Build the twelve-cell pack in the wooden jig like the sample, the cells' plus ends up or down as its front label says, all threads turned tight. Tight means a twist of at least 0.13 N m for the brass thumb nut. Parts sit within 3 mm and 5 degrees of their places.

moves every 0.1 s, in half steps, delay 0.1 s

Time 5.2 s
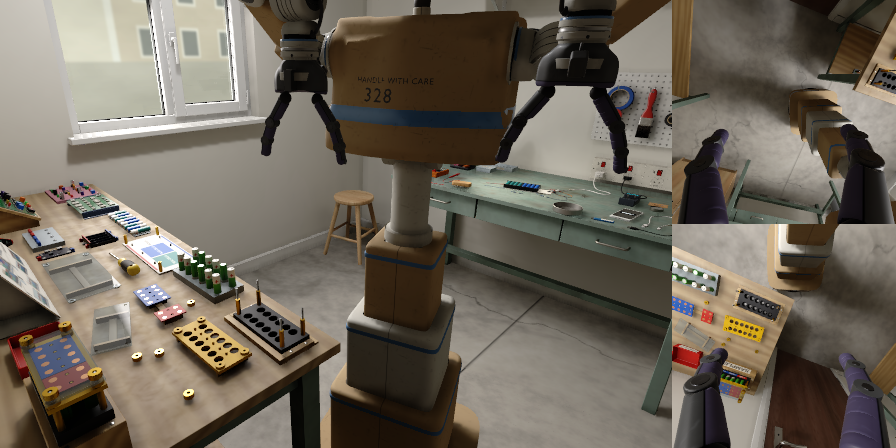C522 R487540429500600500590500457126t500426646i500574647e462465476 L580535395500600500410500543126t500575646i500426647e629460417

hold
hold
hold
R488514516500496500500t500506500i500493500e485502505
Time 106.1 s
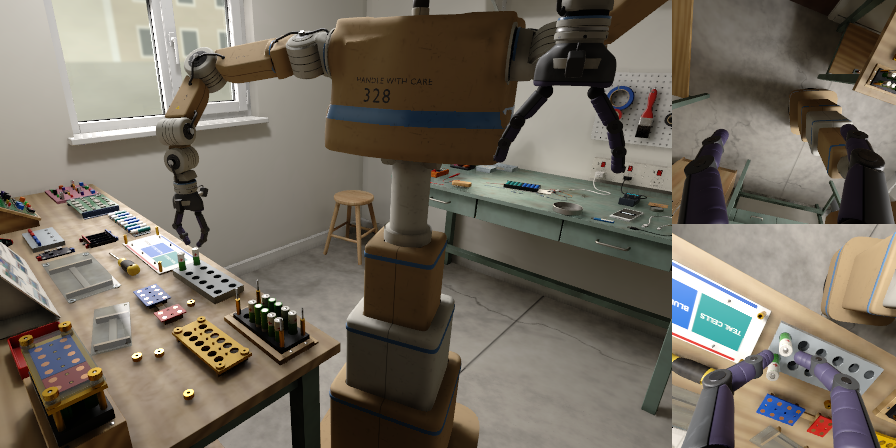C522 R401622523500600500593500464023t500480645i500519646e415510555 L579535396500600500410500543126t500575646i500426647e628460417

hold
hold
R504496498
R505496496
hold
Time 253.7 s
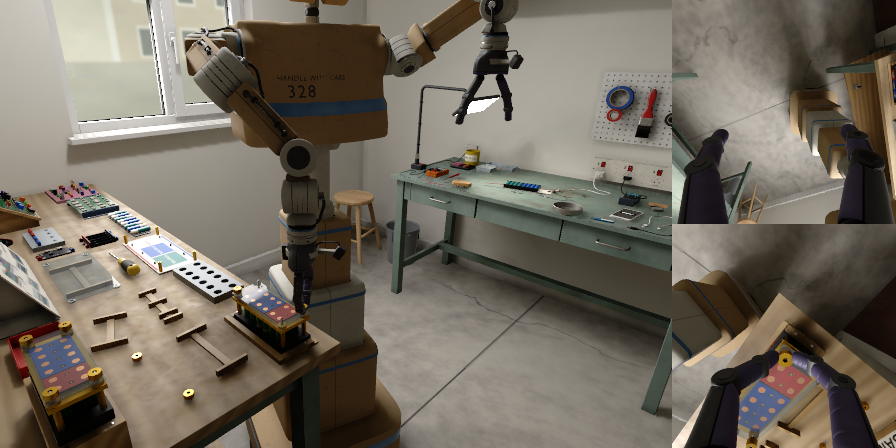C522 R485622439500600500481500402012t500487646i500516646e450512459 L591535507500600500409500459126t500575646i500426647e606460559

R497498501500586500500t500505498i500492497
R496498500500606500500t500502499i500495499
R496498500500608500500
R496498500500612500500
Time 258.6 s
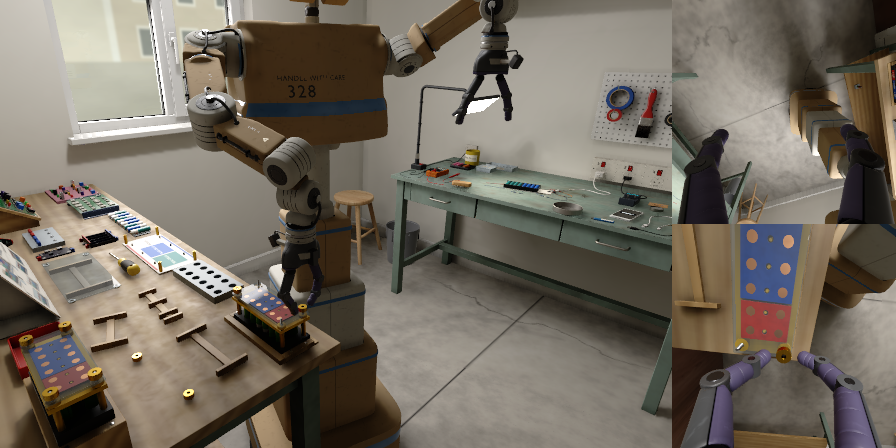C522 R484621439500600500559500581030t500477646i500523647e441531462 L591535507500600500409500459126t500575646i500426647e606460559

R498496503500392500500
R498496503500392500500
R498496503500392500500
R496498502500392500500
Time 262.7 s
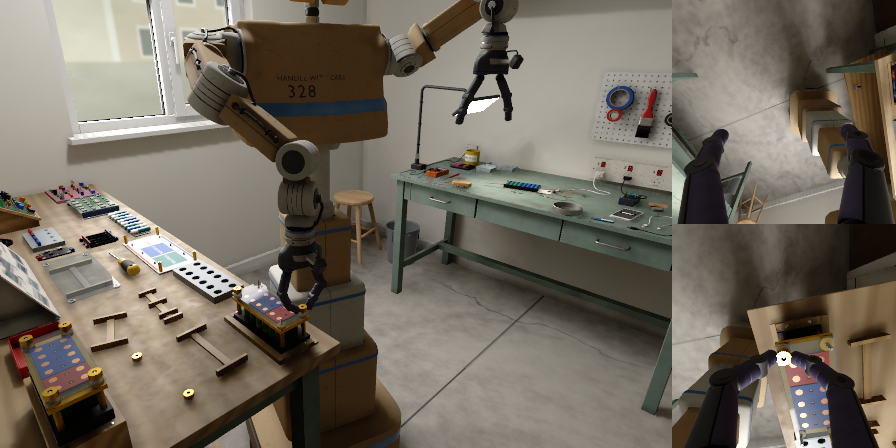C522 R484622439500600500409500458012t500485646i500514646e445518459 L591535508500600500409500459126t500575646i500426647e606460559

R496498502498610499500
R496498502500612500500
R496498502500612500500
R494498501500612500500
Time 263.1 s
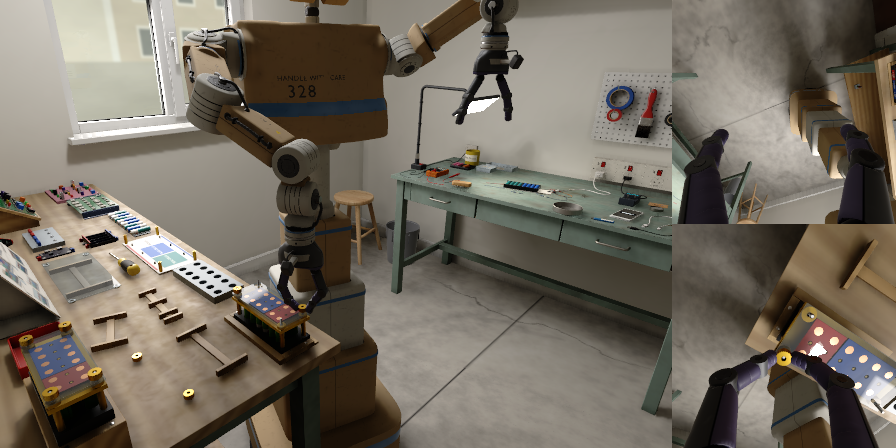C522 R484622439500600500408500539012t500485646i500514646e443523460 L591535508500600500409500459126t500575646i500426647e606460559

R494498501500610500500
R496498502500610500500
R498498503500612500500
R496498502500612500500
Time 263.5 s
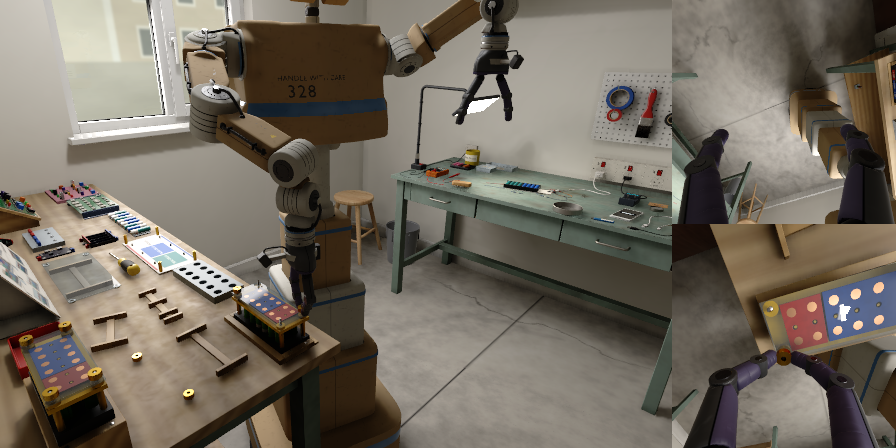C522 R484622439500600500467500594012t500485646i500514646e442527461 L591535507500600500409500459126t500575646i500426647e606460559

R496496502500610500500
R497498505500610500500
R497498505500612500500
R497496505498612499500
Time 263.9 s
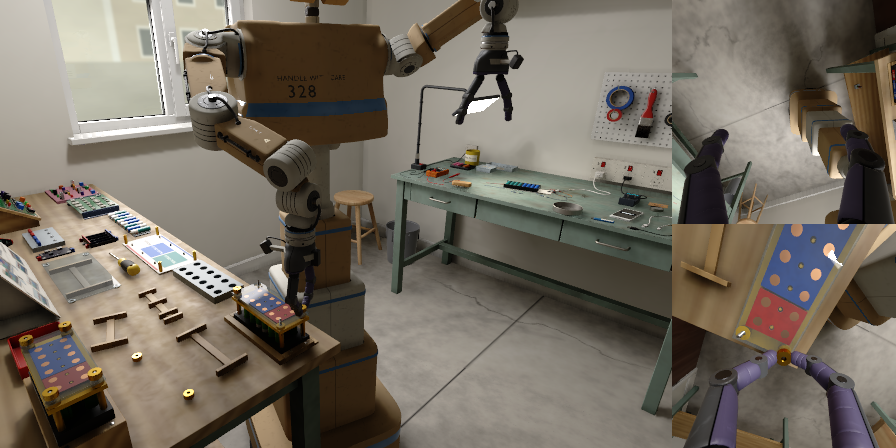C522 R484622439499600500547500588012t500485646i500514646e442531463 L591535507500600500409500459126t500575646i500426647e606460559

R497496505498610499500
R496498502500610500500
R498498503501608498500
R498496503500580500500
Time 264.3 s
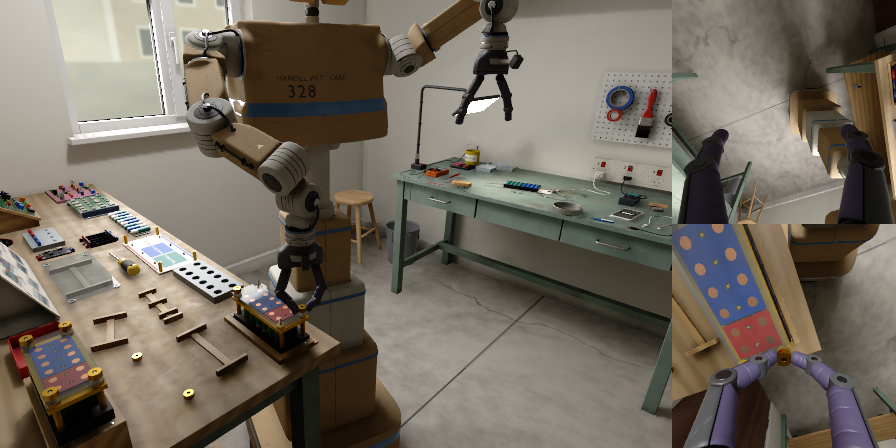C522 R484622439499600500597501524012t500485646i500514646e441534464 L591535507500600500409500459126t500575646i500426647e606460559

R498498503500550500500
R498498503498522499500
R498496503498508499500i500491497
Rt500508497i500490497
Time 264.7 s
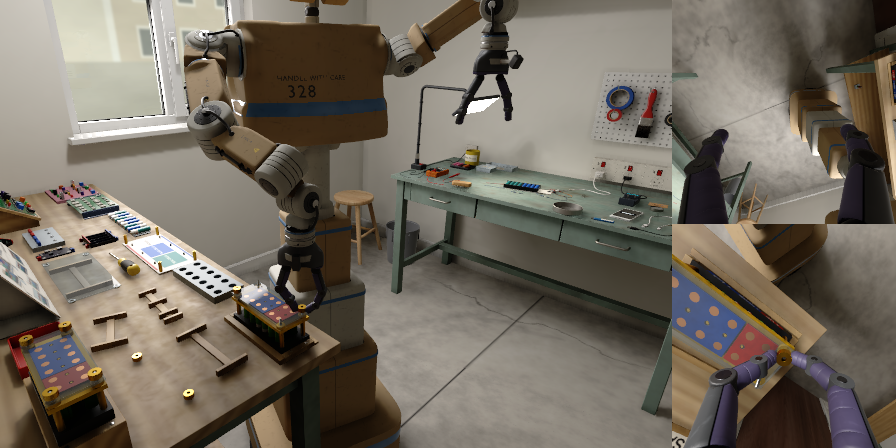C522 R484622439499600500598500482012t500485646i500514646e441536465 L591535507500600500409500459126t500575646i500426647e606460559

Rt500505498i500494498
Rt500503499i500497499
hold
Rt500502499i500498499
R498498503500502500500t500501500i500499500
Rt500498500i500502500
R498496503500504500500t500496500i500504500
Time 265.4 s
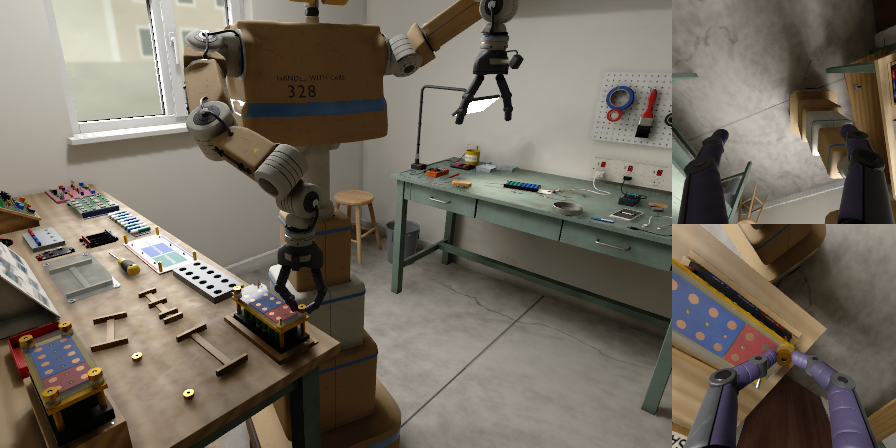C522 R484622439500600500598500481014t500485646i500515646e441536465 L591535507500600500409500459126t500575646i500426647e606460559

R496494502500498500500t500492500i500507500
R494490501500486500500
R494488501500458500500
R496490502500422500500
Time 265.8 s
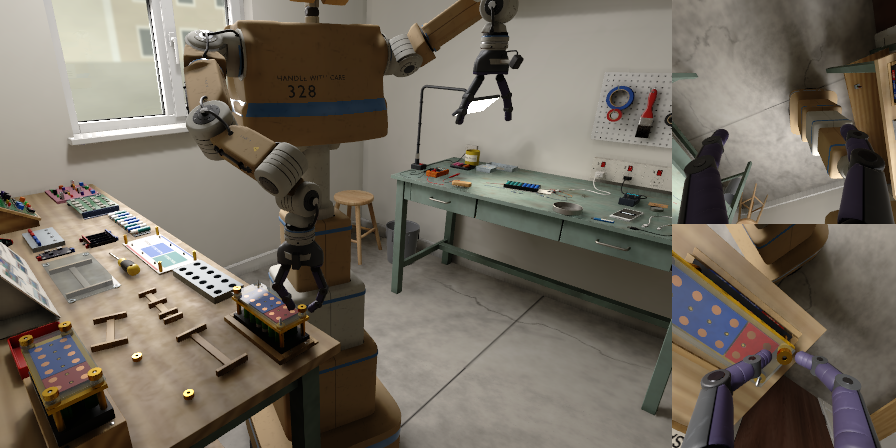C522 R483622439499600500599501488027t500477646i500521646e441536465 L591535507500600500409500459126t500575646i500426647e606460559

R499494502501400498500
R496498502500394500500i500501500
R496496502500392500500
R498496503500394500500
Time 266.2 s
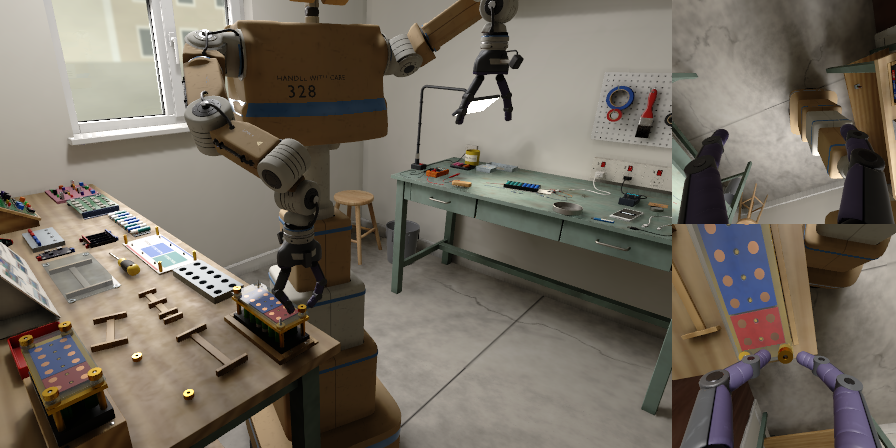C522 R483621439500600500582500558029t500476646i500522646e440533463 L591535507500600500409500459126t500575646i500426647e606460559

R499496502500390500500
R498498503500392500500
R498496503500392500500
R496496502500390500500
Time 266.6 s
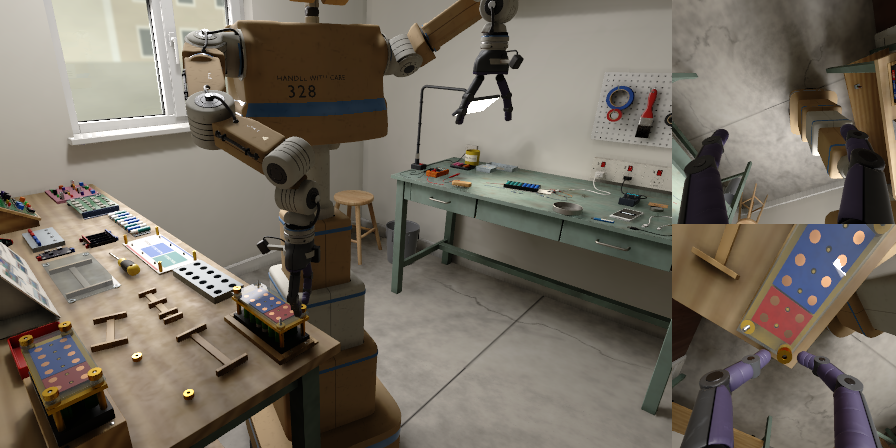C522 R483621439500600500513500599030t500476646i500523646e441530462 L591535507500600500409500459126t500575646i500426647e606460559

R497496501500394500500e511476493
R496498502500392500500
R498496503500392500500
R498496503500390500500
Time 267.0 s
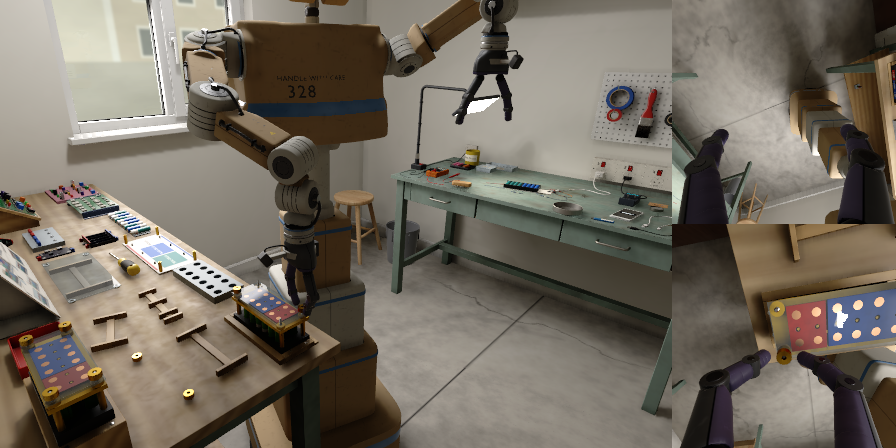C522 R483621438500600500446500584030t500476646i500523646e441526460 L591535507500600500409500459126t500575646i500426647e606460559

R498496503500392500500
R496498502500392500500
R497498501500392500500
R499496502500392500500
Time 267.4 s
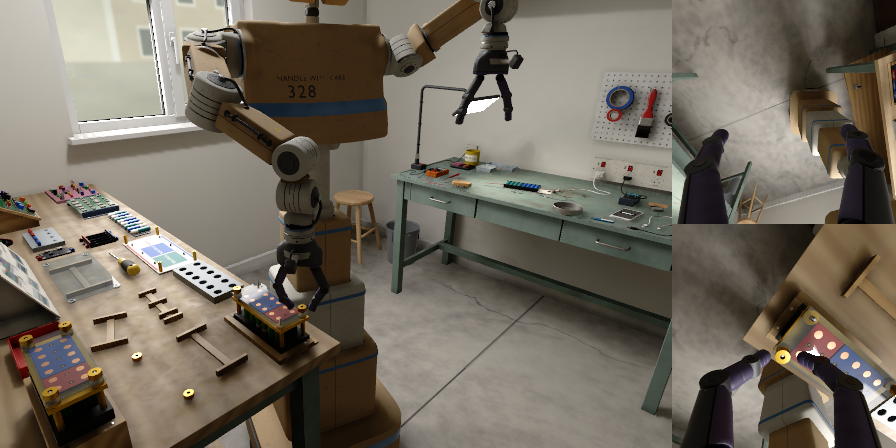C522 R483621439500600500400500508030t500476646i500523646e443521459 L591535507500600500409500459126t500575646i500426647e606460559

R496496502500392500500
R496498502500390500500
R499500502500392500500
R499500502500392500500
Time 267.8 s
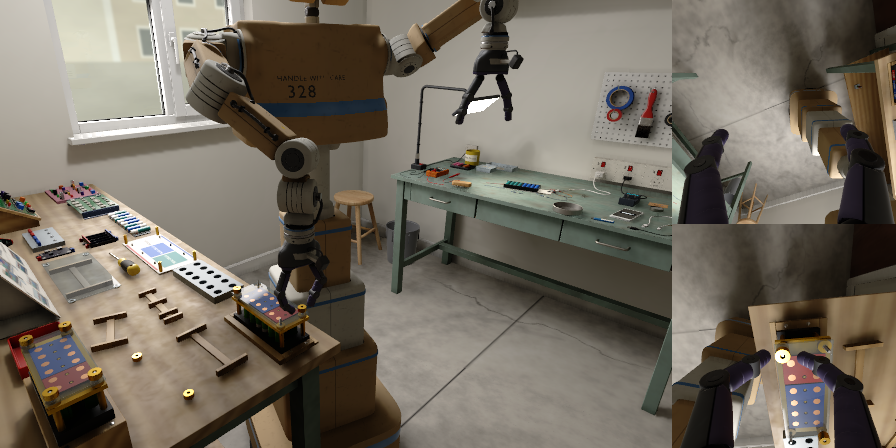C522 R483621439499600500425499433030t500476646i500523646e445517459 L591535507500600500409500459126t500575646i500426647e606460559

R496498502501406498500
R496498502501436498500
R496500502500464500500
hold
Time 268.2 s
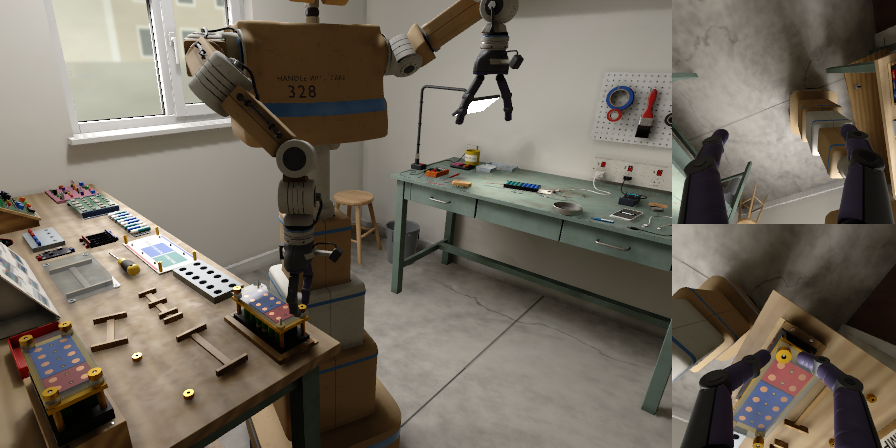C522 R483622439500600500473500404030t500476646i500523646e447513459 L591535507500600500409500459126t500575646i500426647e606460559

hold
R499496502500500500500
hold
hold
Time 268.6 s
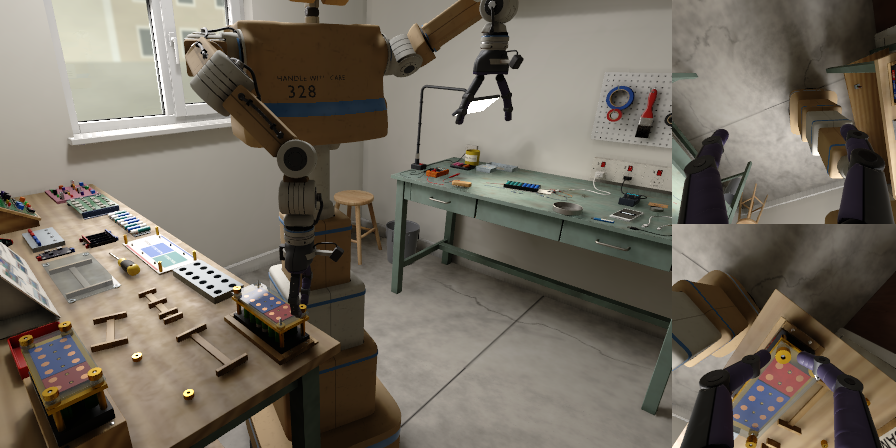C522 R483622439499600500479500402030t500476646i500523646e448513459 L591535507500600500409500459126t500575646i500426647e606460559

R498500503t500505500i500496500
R498502503500498500500
R498500503500496500500t500505500
R496498502501496498500t500505500i500496500
R496496502499496497500t500504500i500496500
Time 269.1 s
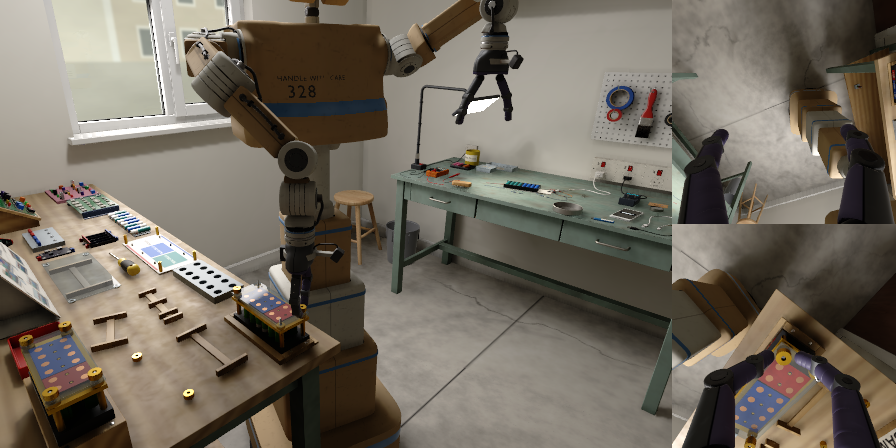C522 R483622439499600500480500402022t500481646i500520646e448514459 L591535507500600500409500459126t500575646i500426647e606460559

Ri500496500
R499496502500500500500i500499500
R497498501500510500500t500504498i500495498
R497498501500546500500t500507497i500491496
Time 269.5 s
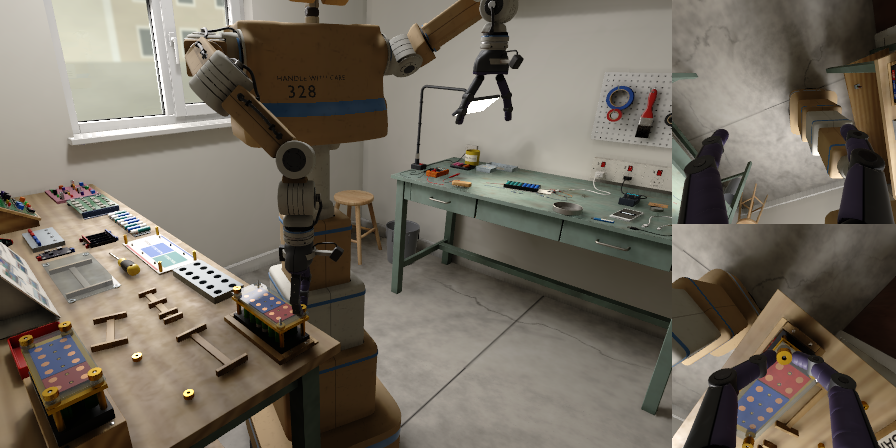C522 R483622439500600500482500402015t500484646i500516646e448513459 L591535508500600500409500459126t500575646i500426647e606460559

R497498501500586500500t500508497i500490496
R497498501500606500500t500508497i500490496
R497496501500610500500t500508497
R498496503500610500500
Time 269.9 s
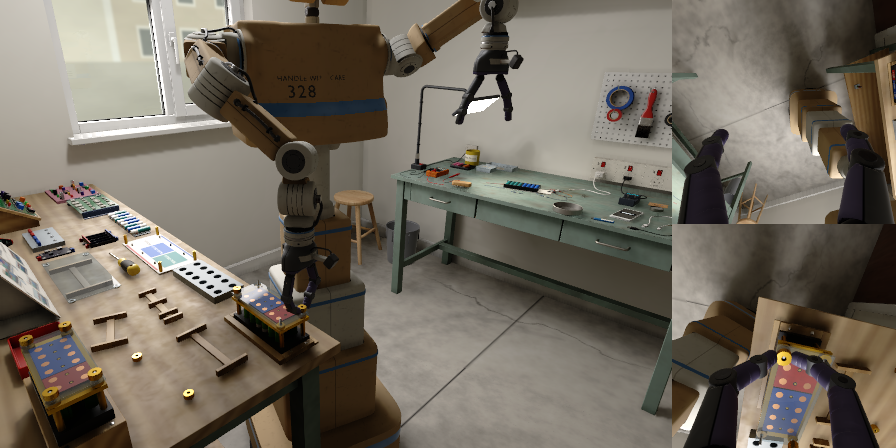C522 R483622439500600500434500425012t500485645i500514645e446517459 L591535508500600500409500459126t500575646i500426647e606460559

R496498502500612500500
R496496502500612500500
R496496502499610502500
R496498502500610500500
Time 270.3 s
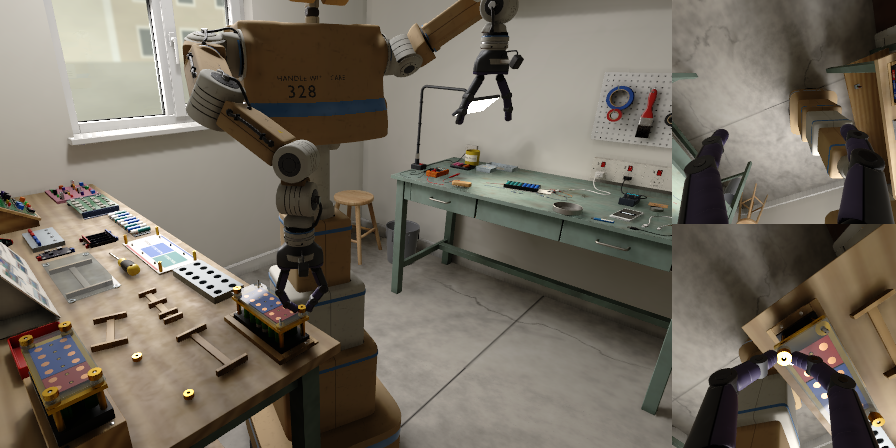C522 R484622439500600500400500498012t500486645i500514645e444521459 L591535507500600500409500459126t500575646i500426647e606460559

R496498502500610500500
R496496502500608500500
R496496502500612500500
R496498502500612500500
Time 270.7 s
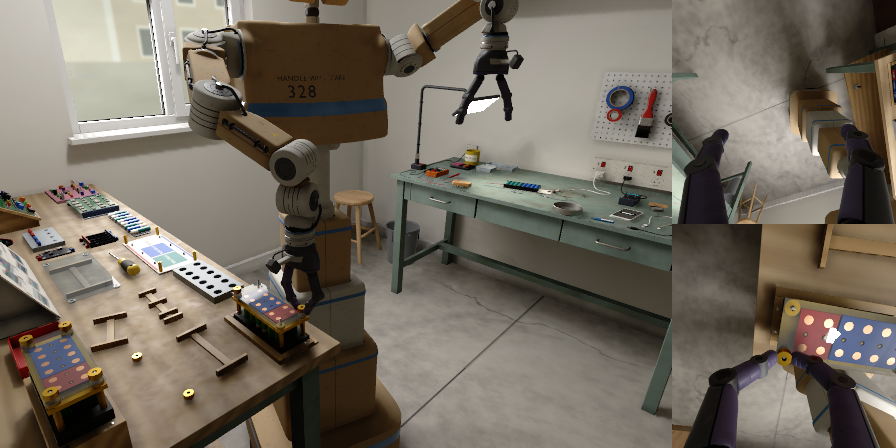C522 R484622439500600500430500571012t500486645i500514645e442526460 L591535508500600500409500459126t500575646i500426647e606460559

R496498502500608500500
R495496504500610500500
R495496504500610500500
R496498502500610500500
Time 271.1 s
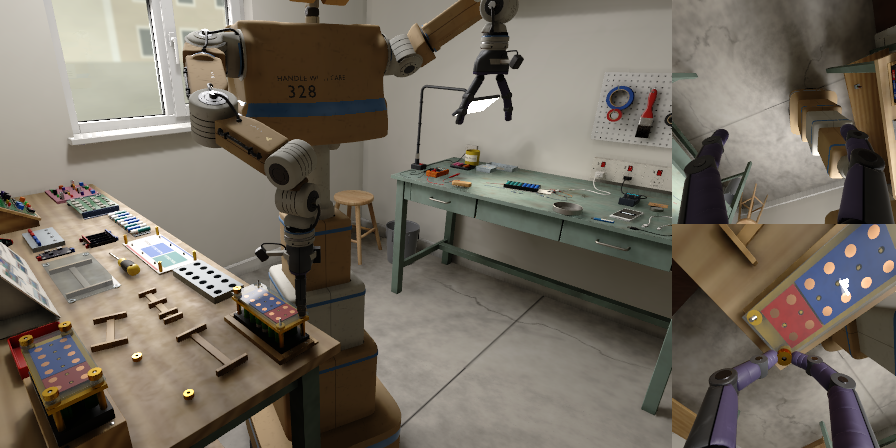C522 R484622439500600500506500600012t500486645i500514645e441530462 L591535507500600500409500459126t500575646i500426647e606460559

R498498503500608500500
R498496503500610500500
R497496505500612500500
R498496503500610500500
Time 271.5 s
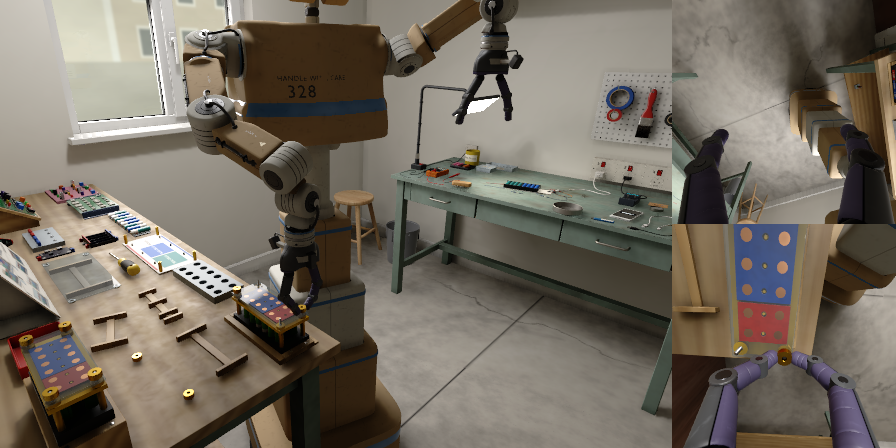C522 R483622439500600500577500564012t500486645i500514645e441533463 L591535508500600500409500459126t500575646i500426647e606460559

R498498503500608500500
R498496503498612499500
R498496503498610499500
R498498503500610500500
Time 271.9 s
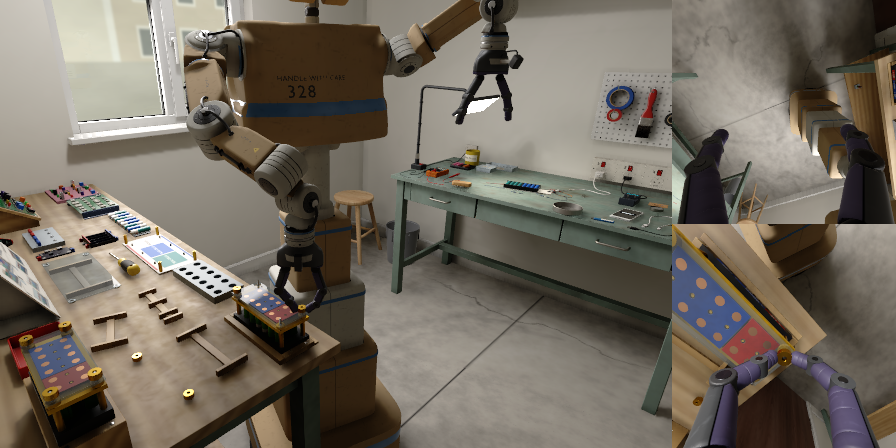C522 R483622439500600500599500487012t500486645i500514645e441536465 L591535507500600500409500459126t500575646i500426647e606460559

R498496503500606500500
R498496503500578500500
R498498503498550499500
R498496503498526499500
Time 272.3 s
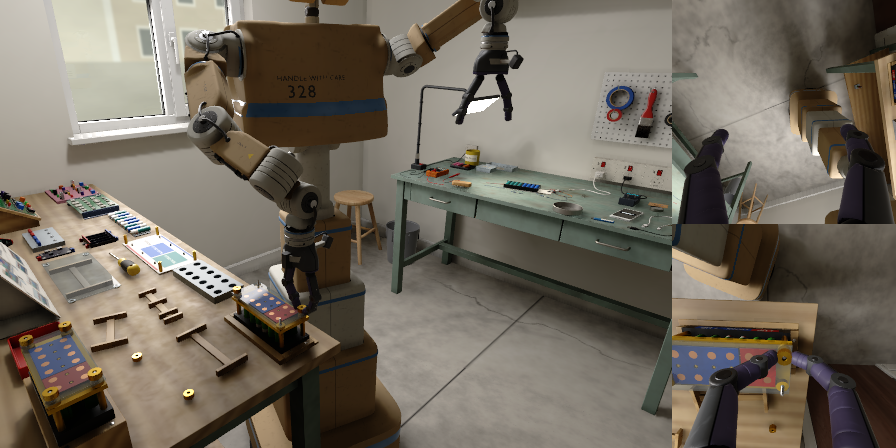C522 R483622439499600500565501424012t500486645i500514645e441539467 L591535507500600500409500459126t500575646i500426647e606460559

hold
hold
Rt500506498i500493498
R498496503500502500500t500502499i500497499
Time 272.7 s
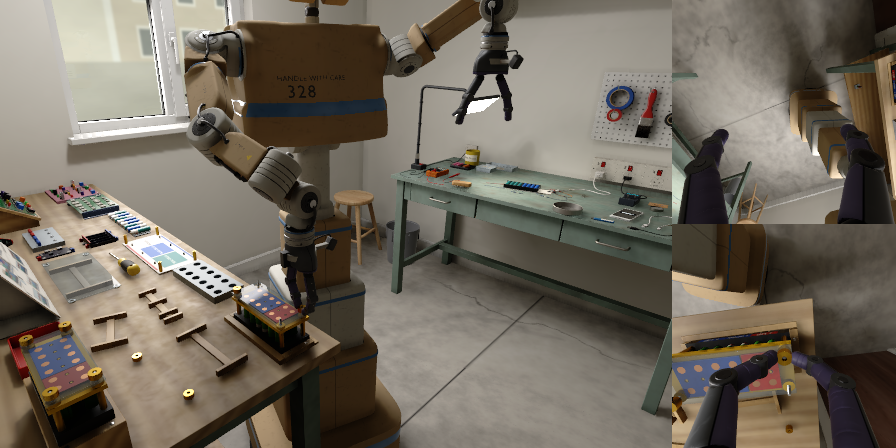C522 R483622439500600500556500417012t500486645i500514645e440540467 L591535507500600500409500459126t500575646i500426647e606460559

Rt500499500i500501500
Rt500497500i500503500
R496492502500492500500t500495500i500505500
R494488501500476500500t500492500i500507500
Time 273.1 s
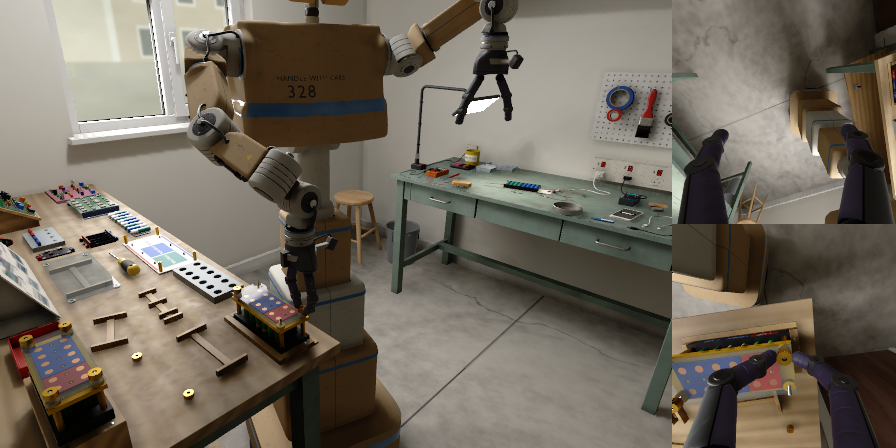C522 R483622439500600500556500417016t500484646i500517646e441539467 L591535507500600500409500459126t500575646i500426647e606460559

R496490500500442500500i500505501
R497492501500410500500
R498496503500394500500
R498498503500392500500
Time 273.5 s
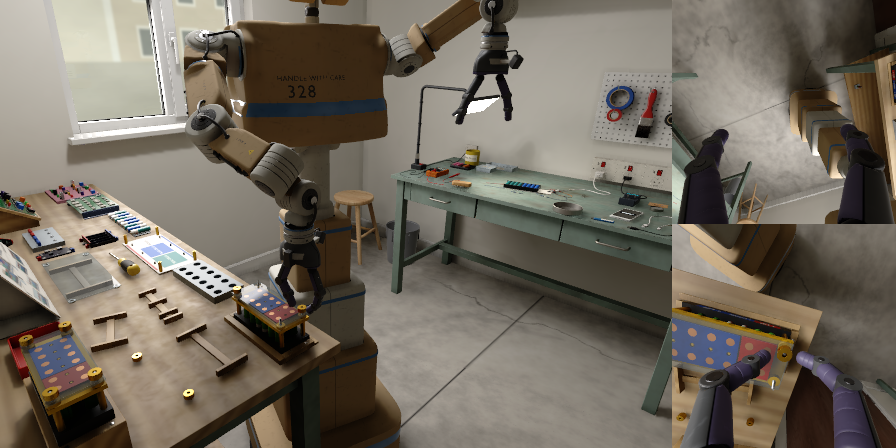C522 R483621438500600500589500453029t500476646i500522646e440538466 L591535507500600500409500459126t500575646i500426647e606460559

R497496501500390500500
R496496502502394501500
R498496503500394500500
R498496503500392500500
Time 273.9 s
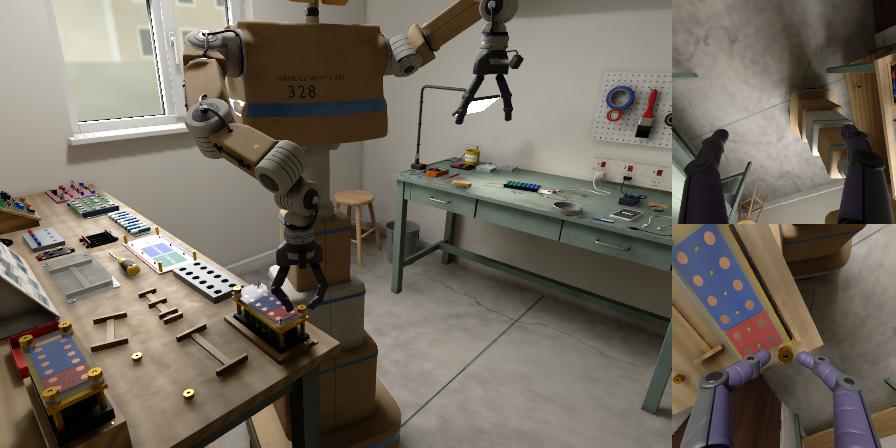C522 R483621438500600500594501533029t500476646i500523646e440535464 L591535507500600500409500459126t500575646i500426647e606460559

R496496502500392500500
R496496502500390500500
R498496503500392500500
R498498503500390500500
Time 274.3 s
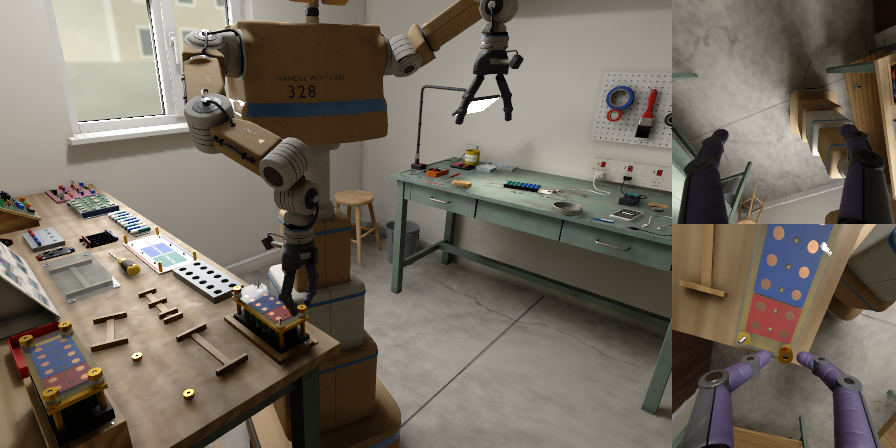C522 R483621438500600500542500591029t500476646i500523646e440532463 L591535507500600500409500459126t500575646i500426647e606460559

R499498502500392500500
R496496502500390500500
R496496502500390500500e513474491
R496498502500394500500
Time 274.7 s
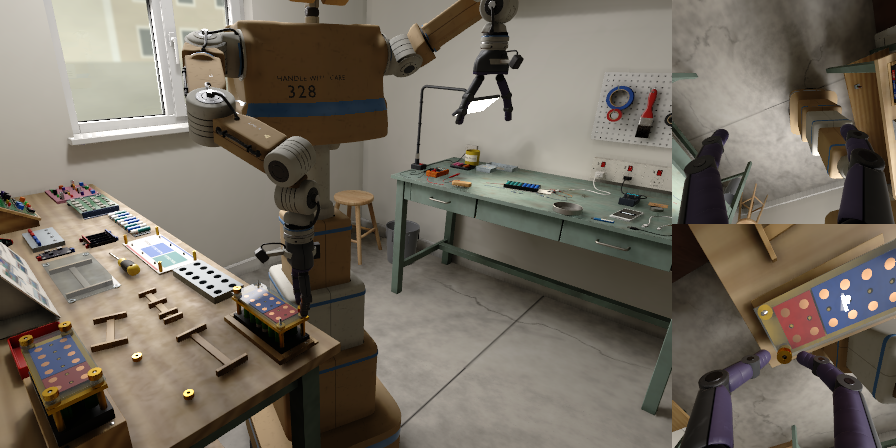C522 R483621439500600500463500593029t500476646i500523646e441529461 L591535507500600500409500459126t500575646i500426647e606460559

R499496502500390500500
R498496503500392500500
R496496502500394500500
R498496503500390500500
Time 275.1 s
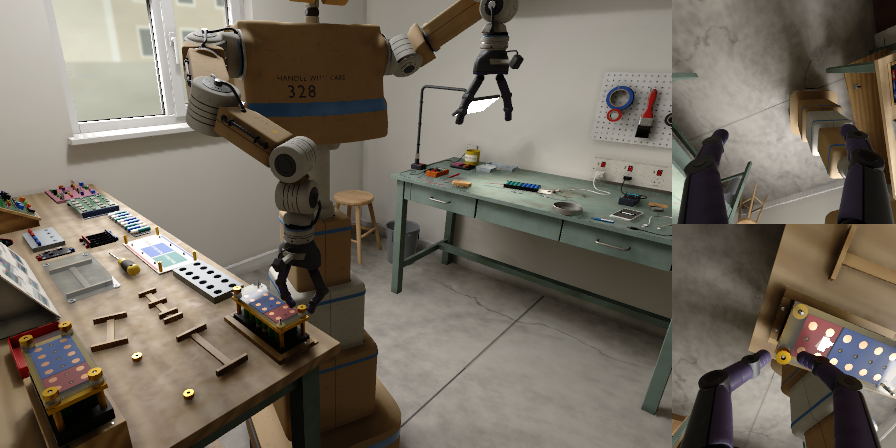C522 R483621439500600500407500537029t500476646i500523646e442524460 L591535507500600500409500459126t500575646i500426647e606460559

R499496502500392500500
R497496501500394500500
R496498502500390500500
R498500503500392500500
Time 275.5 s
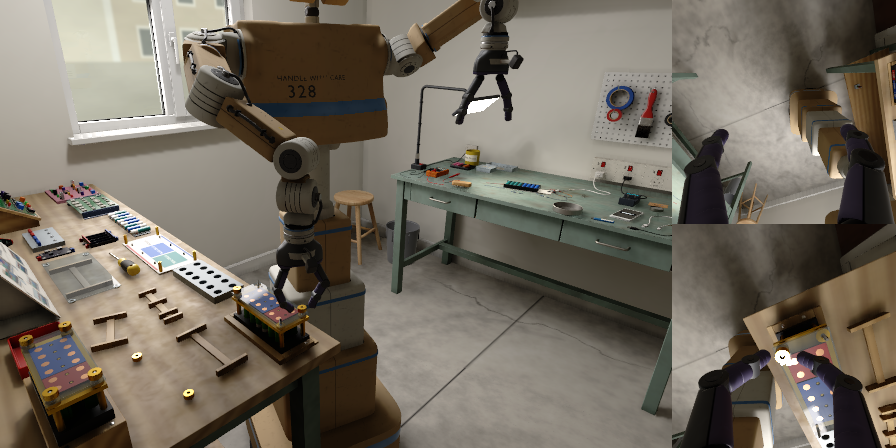C522 R483621438499600500409499458029t500476646i500523646e444519459 L591535507500600500409500459126t500575646i500426647e606460559

R499500502500394500500
R496498502500398500500
R496498502501420498500
R496500502501450498500
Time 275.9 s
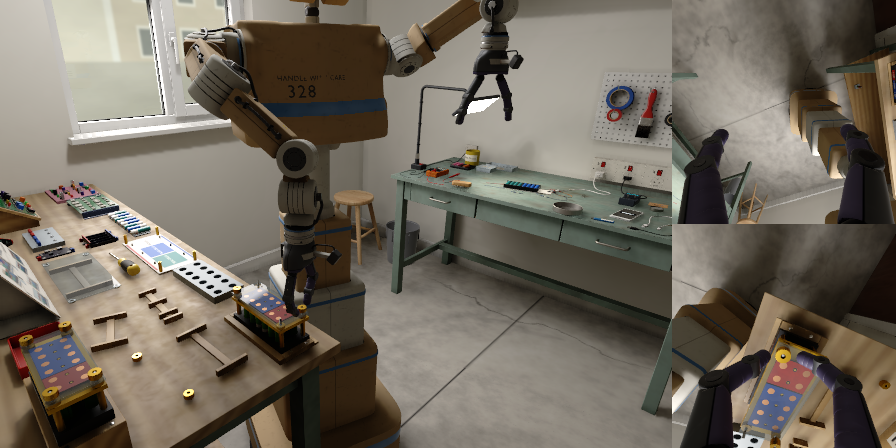C522 R483621439499600500457499410029t500476646i500523646e447515459 L591535507500600500409500459126t500575646i500426647e606460559

R496500502500478500500
hold
hold
R499498502500498500500t500504500i500495500
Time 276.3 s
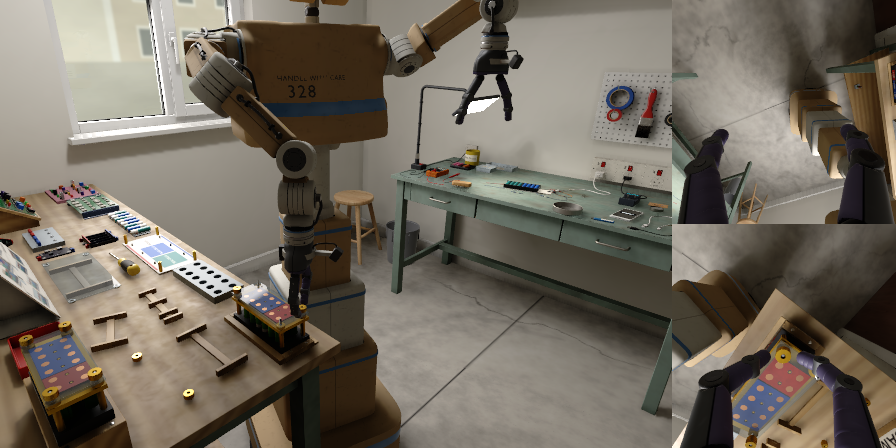C522 R483622439500600500479500402029t500476646i500523646e447514459 L591535507500600500409500459126t500575646i500426647e606460559

R498500503
R498500503500498500500i500495500
R498498503498496499500t500504500i500495500
Rt500504500i500496500
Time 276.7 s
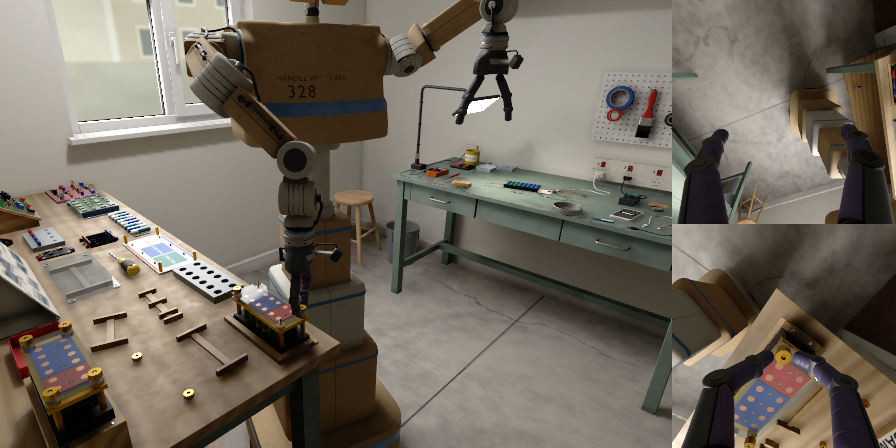C522 R483622439499600500481500402021t500480646i500518647e448514459 L591535507500600500409500459126t500575646i500426647e606460559

R497498501500498500500
Rt500501500i500497499
R498498503500508500500t500503499i500493498
R498496503500548500500t500507497i500488495
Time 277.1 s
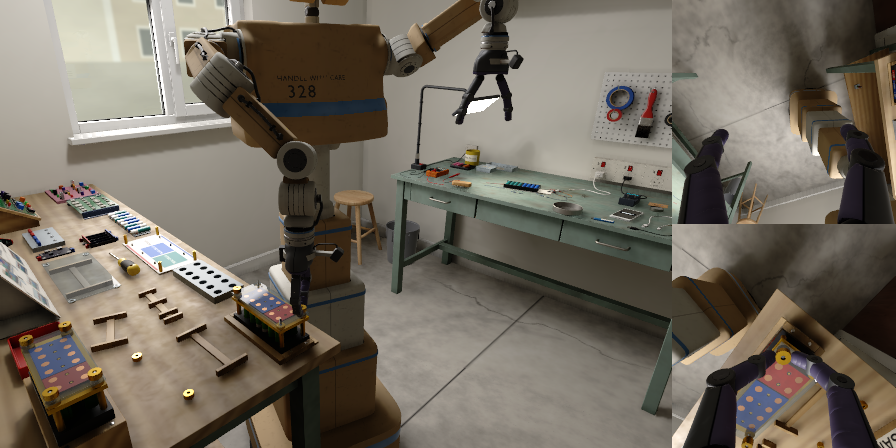C522 R483622439500600500482500402015t500483646i500515646e448514459 L591535507500600500409500459126t500575646i500426647e606460559

R498496503501588498500t500508497i500487495
R496498502499606497500
R496498502498610499500
R496496502500612500500
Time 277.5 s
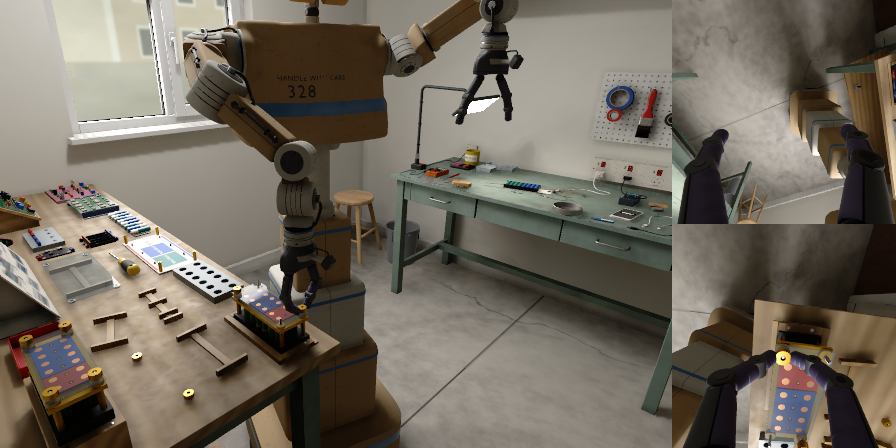C522 R483622439500600500434500424012t500484645i500513646e445517459 L591535507500600500409500459126t500575646i500426647e606460559

R497496501500610500500
R499498502500610500500
R499496502500612500500
R497496501500610500500
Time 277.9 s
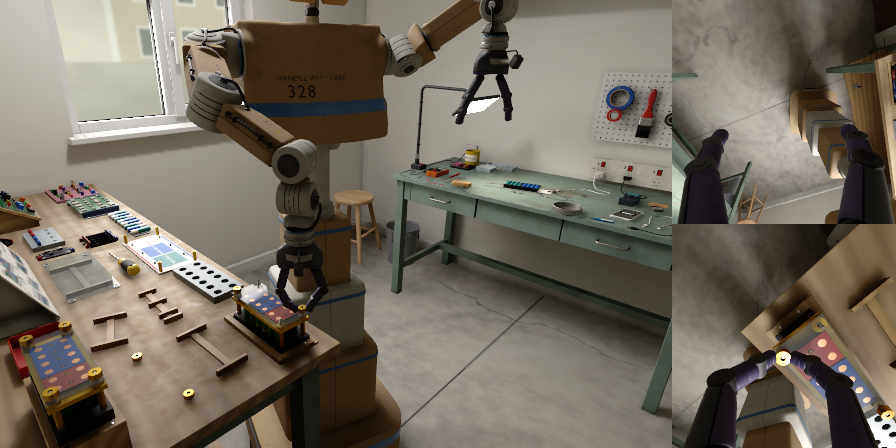C522 R483622439500600500400500508012t500484645i500513646e443522459 L591535508500600500409500459126t500575646i500426647e606460559

R497498501500610500500
R496498502500612500500
R496496502500610500500
R496496502500610500500
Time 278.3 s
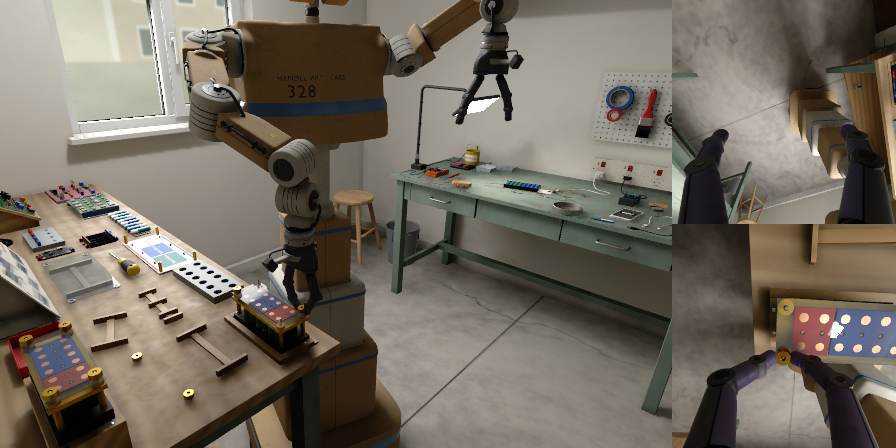C522 R483622439500600500439500579012t500484645i500513646e442526461 L591535508500600500409500459126t500575646i500426647e606460559

R496498502500608500500
R496498502498612499500
R496496502499610502500
R496496502500612500500
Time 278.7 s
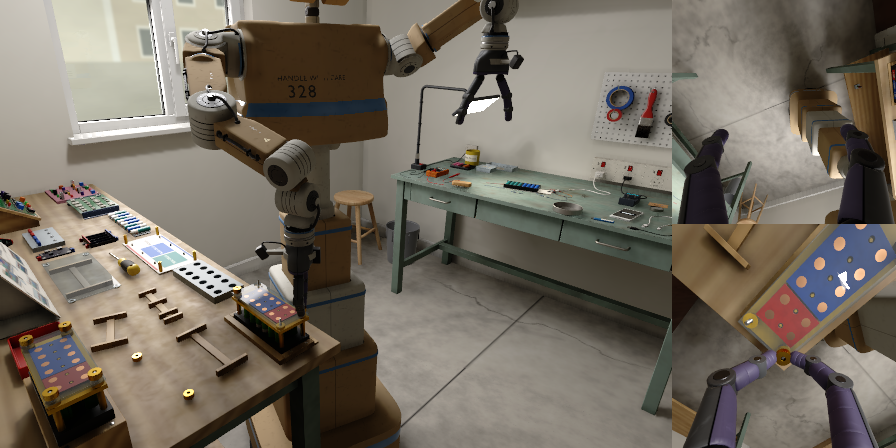C522 R484622439500600500515500599012t500484645i500513646e441530462 L591535508500600500409500459126t500575646i500426647e606460559

R496498502500610500500
R494498501500610500500
R495496504500610500500
R495496504500608500500
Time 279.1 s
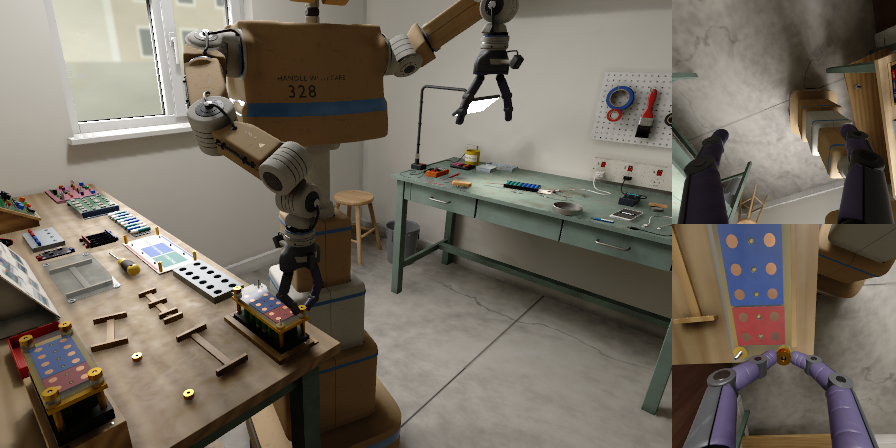C522 R484622439500600500583500555012t500485645i500514646e441533464 L591535508500600500409500459126t500575646i500426647e606460559

R495498504500610500500
R496498502498612499500
R496496502498610499500
R495496504500608500500
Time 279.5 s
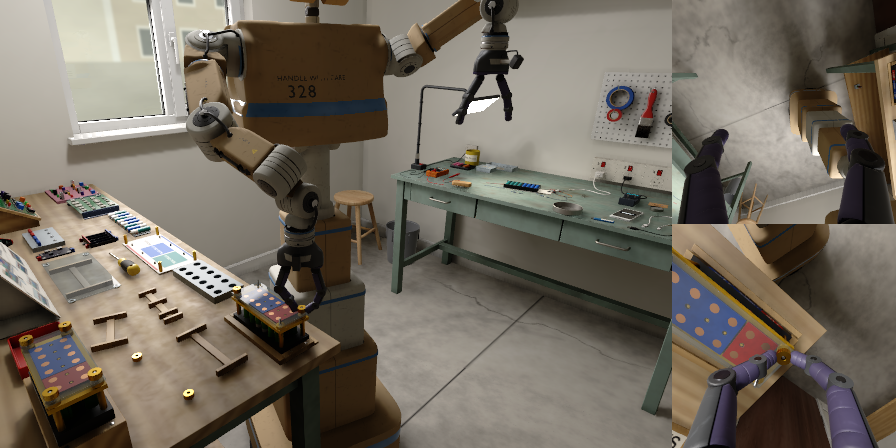C522 R483622438500600500597500477012t500485645i500514646e441537465 L591535507500600500409500459126t500575646i500426647e606460559

R495498504500606500500
R498498503500580500500
R498496503500550500500
R498496503498524499500
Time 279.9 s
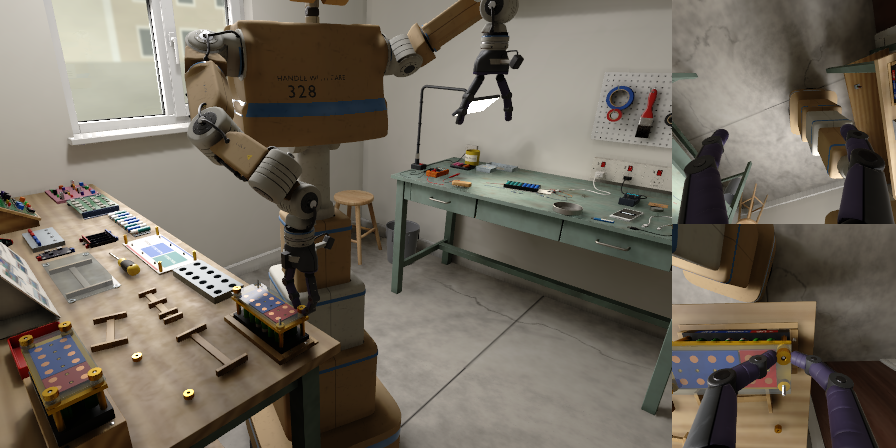C522 R483622438499600500562500421012t500485645i500514646e441539467 L591535507500600500409500459126t500575646i500426647e606460559

hold
hold
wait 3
R498496503
hold
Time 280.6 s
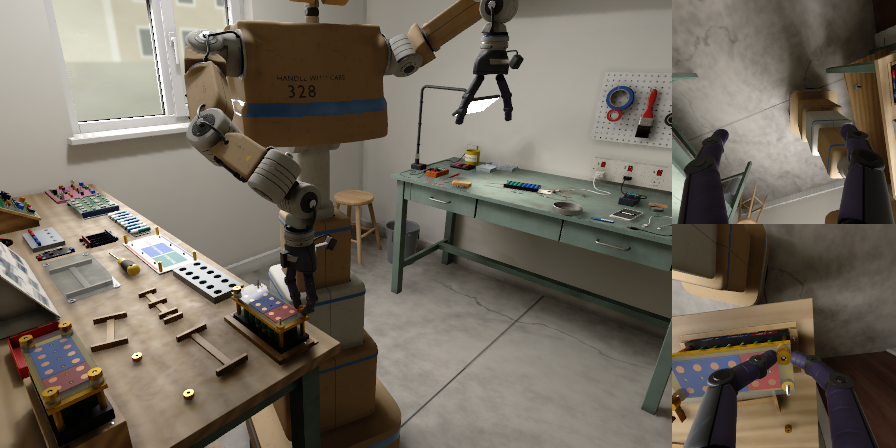C522 R483622439500600499557500418012t500485645i500514646e440540467 L591535507500600500409500459126t500575646i500426647e606460559

hold
R498496503500502500500t500503499i500494498
Rt500499500i500499500
R498496503501502498500t500498500i500502500
Rt500496500i500504500
R497492505500492500500t500493500i500508500
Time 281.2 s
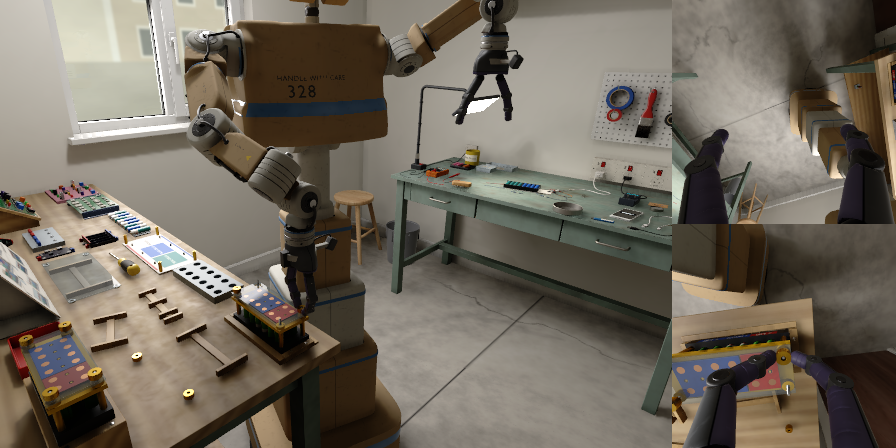C522 R483622439500600500556500417015t500483645i500515647e440540467 L591535507500600500409500459126t500575646i500426647e606460559

R495486504500476500500i500508500
R496488502500442500500i500506500
R497494501500410500500t500499501i500502500
R497496501500396500500
